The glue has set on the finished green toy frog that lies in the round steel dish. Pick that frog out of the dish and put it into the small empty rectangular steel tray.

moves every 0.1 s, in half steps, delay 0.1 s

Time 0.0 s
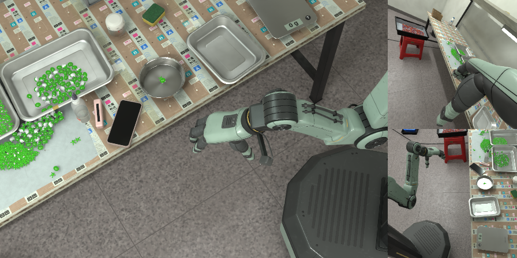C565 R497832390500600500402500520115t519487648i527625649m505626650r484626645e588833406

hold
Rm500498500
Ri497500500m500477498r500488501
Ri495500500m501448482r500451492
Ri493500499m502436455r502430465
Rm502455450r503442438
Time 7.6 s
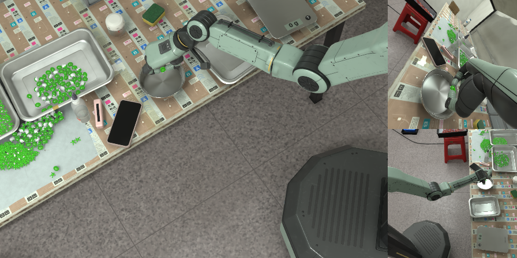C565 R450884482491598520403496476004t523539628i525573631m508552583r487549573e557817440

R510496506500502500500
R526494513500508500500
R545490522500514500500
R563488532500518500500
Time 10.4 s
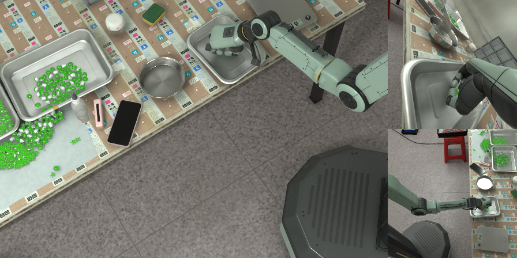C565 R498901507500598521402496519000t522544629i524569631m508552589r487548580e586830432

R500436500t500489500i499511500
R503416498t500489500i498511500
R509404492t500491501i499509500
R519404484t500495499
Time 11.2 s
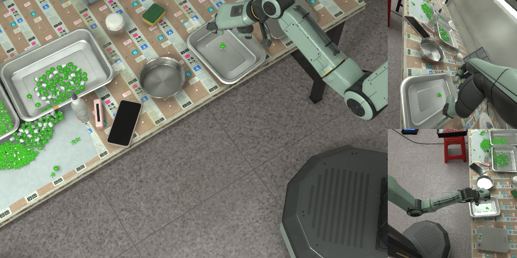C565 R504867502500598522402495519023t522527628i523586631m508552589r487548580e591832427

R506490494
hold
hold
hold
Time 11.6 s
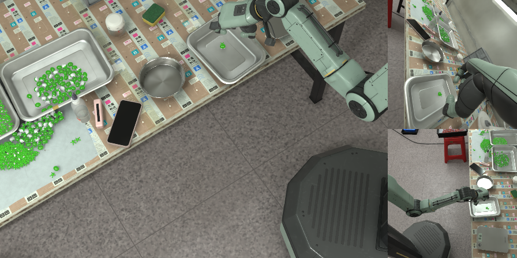C565 R506865501500598521402496519023t522527628i523586631m508552589r487548580e592832426

R500500500
hold
hold
hold
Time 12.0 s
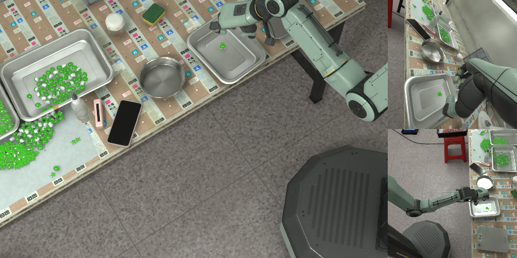C565 R506865501500598521402496519023t522527628i523586631m508552589r487548580e592832426

hold
hold
hold
hold
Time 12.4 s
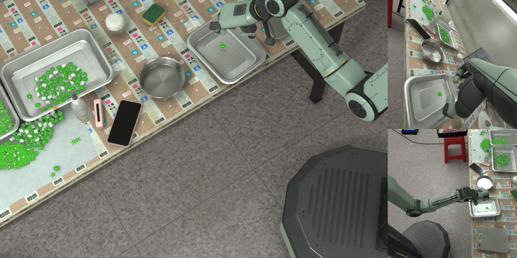C565 R506865501500598521402496519023t522527628i523586631m508552589r487548580e592832426

done
